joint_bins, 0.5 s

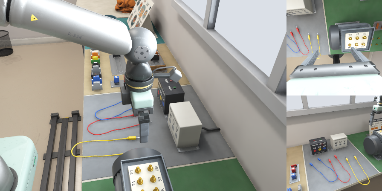R joints 3 11 3 103 -1 66 0, 492 -8 311, 0 0 -100, 0 -100 0, 110. Torso joints 528. Base. Camera 410 -475 753, 15 79 -60, 98 -19 0

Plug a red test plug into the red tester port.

128 127 128 128 128 128 127 255 128 129 209 128
